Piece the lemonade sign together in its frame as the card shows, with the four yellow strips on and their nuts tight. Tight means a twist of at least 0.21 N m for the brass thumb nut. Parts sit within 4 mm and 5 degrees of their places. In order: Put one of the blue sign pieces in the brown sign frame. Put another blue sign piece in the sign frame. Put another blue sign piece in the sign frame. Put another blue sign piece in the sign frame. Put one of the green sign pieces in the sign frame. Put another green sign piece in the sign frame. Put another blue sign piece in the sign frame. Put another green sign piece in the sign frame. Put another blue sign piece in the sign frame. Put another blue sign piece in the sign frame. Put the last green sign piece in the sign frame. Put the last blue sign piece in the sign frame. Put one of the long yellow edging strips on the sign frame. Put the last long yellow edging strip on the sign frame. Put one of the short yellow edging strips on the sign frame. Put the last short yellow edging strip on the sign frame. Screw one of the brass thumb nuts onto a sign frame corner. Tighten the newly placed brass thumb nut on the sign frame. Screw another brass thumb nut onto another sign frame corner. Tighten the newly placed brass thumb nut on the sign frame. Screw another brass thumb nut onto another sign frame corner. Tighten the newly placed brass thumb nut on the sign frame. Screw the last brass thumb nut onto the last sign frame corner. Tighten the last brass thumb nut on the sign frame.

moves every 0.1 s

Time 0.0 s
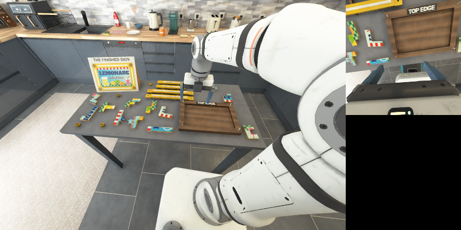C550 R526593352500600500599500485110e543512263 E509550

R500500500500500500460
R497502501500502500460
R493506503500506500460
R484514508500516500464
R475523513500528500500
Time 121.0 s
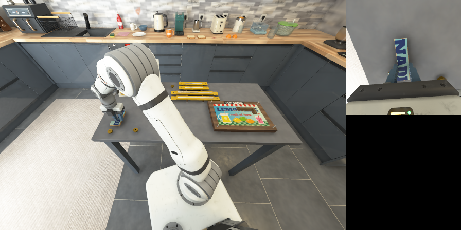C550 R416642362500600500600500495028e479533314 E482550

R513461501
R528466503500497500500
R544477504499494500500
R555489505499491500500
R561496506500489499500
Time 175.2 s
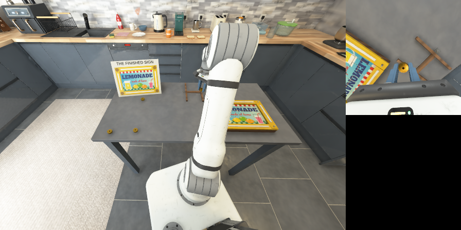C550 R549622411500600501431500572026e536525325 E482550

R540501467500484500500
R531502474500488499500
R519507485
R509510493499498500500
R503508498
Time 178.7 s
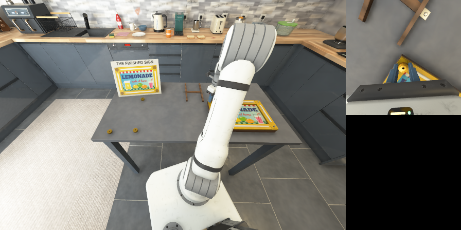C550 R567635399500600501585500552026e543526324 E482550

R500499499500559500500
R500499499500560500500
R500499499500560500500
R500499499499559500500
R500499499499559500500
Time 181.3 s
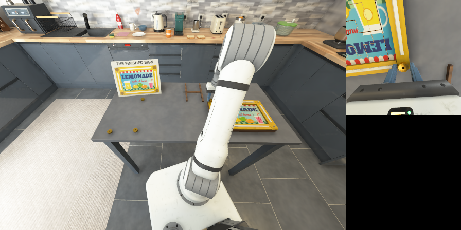C550 R567635399500600500400500506034e543526325 E482550

R500500500500496500500
R500500500500475500500
R500500500500453500500
R500500499500443500500
R500500500500441500500
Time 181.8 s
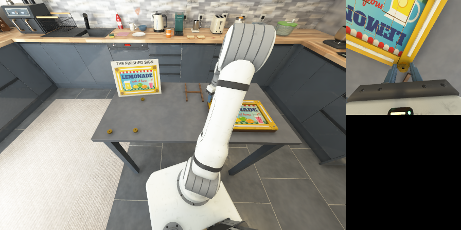C550 R567635399501600500413501451034e543526325 E482550

R500500500500441500500
R500500500500441500500
R500499500500440500500
R500499500499440500500
R500500500499441500500
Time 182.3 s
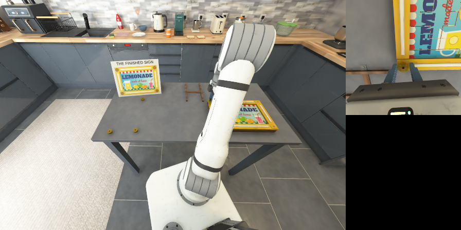C550 R567635399501600500506500400034e543526325 E482550

R500500500500441500500
R500500500500441501500
R500500500500441500500
R500500500500441500500
R500499500500440500500
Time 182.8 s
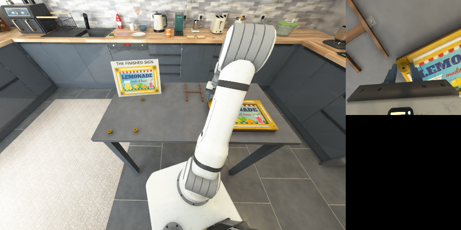C550 R567635399500600501596500470034e543526324 E482550

R500499500500440500500
R500500500500441500500
R500500500500441500500
R500500500500441500500
R500500500500441500500
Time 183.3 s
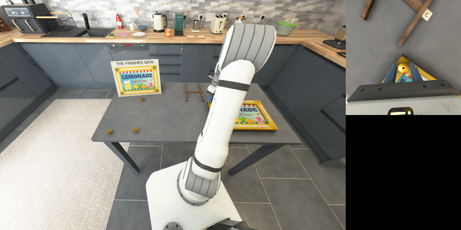C550 R567635399499600501577500564034e543526325 E482550

R500500499500440500500
R500500499500440500500
R500500500500441500500
R500500500500441500500
R500500500500441500500
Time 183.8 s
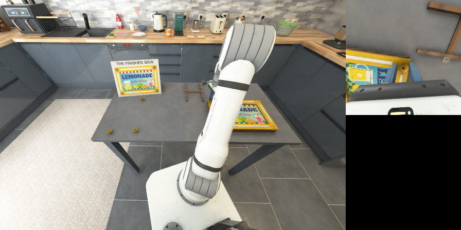C550 R567635399500600500466500594034e543526325 E482550

R500499500500441500500
R500499500500445500466
R500500500500465500500
R500500499500487500500
hold
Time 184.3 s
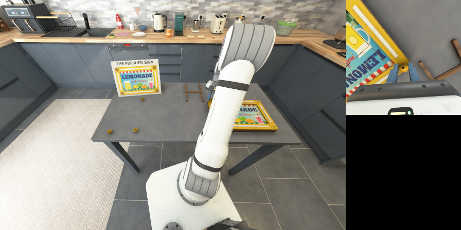C550 R567635399500600499416500555026e543526325 E482550

R500500500500504500500
R500500500500525500500
R500500500500547500500
R500500500500557500500
R500500500500559500500
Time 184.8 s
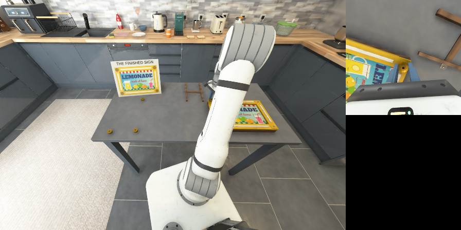C550 R567635399500600500460500591026e543526325 E482550

R500500500500560500500
R500500500500560500500
R500500500500559500500
R500500500500559500500
R500500499500559500500
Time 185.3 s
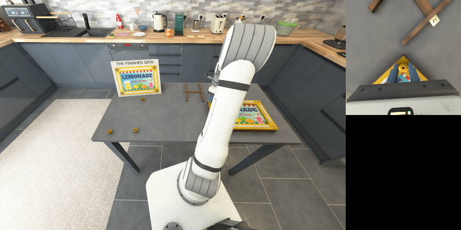C550 R567635399500600501572500569026e543526325 E482550

R500500499500559500500
R500500499500560500500
R500500499500560500500
R500500499499559500500
R500500499499559500500
